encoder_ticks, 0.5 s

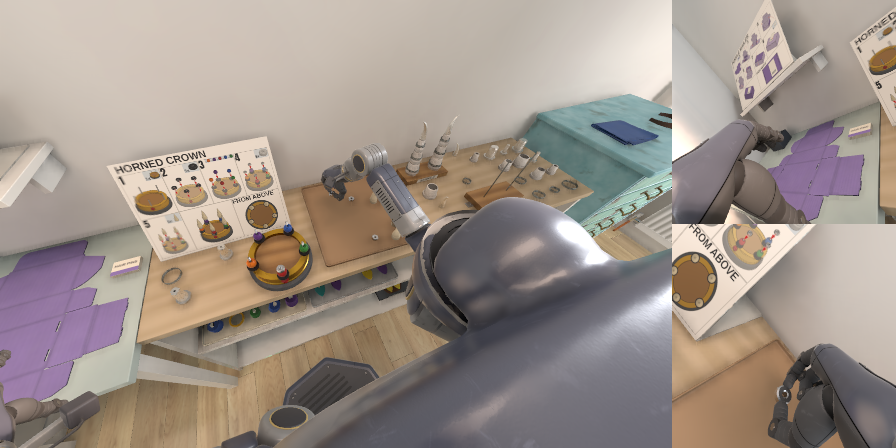R joints 65 41 -54 92 40 -75 -5, 536 -365 102, 5 0 -100, 100 6 5, 8, tips 18 30 107, 18 62 108, 7 44 65, -10 42 58, -22 41 52. L joints -81 29 126 141 22 -66 -44, 400 329 202, 54 17 -83, -79 -24 -56, 96, tips 15 12 123, 21 -106 124, 4 -106 125, -13 -107 122, -28 -104 102. Torso joints 560. Base. Head -37 52. Camera 93 -47 634, 50 -37 -78, -60 -80 0
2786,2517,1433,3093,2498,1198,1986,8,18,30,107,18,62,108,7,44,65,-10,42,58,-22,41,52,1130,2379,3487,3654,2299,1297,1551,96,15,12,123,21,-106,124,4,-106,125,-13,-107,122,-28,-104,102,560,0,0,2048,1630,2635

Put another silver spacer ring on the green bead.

2810,2423,1344,3321,2440,1094,2057,0,18,34,105,19,57,106,7,44,64,-10,42,58,-21,41,52,1131,2378,3484,3654,2297,1296,1554,96,15,12,123,21,-106,124,4,-106,125,-13,-107,122,-28,-104,102,559,0,0,2048,1630,2635
